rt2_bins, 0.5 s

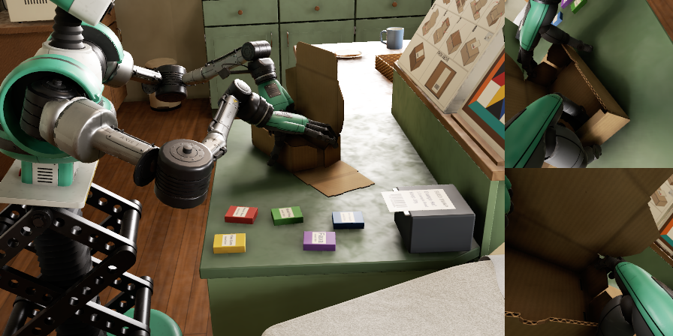R 577 -56 32, 27 0 -96, 96 -3 27, 96, tips 15 -31 112, 23 123 113, 3 125 114, -13 123 111, -29 119 91. L 537 124 22, 9 18 -98, -27 95 15, 7, tips 15 -30 124, 22 -52 122, 5 -51 120, -11 -45 58, -22 -42 51. Base. Camera 337 -1266 567, 9 90 -42, 99 -12 -5

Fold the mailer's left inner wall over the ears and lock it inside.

0 128 128 128 128 128 128 0 128 127 128 126 128 128 128 126 129 128 128 128 128 128 128 127 126 133 108 122 128 195 128 134 128 129 117 130 128 120 130 128 129 130 128 129 130 128 128 128
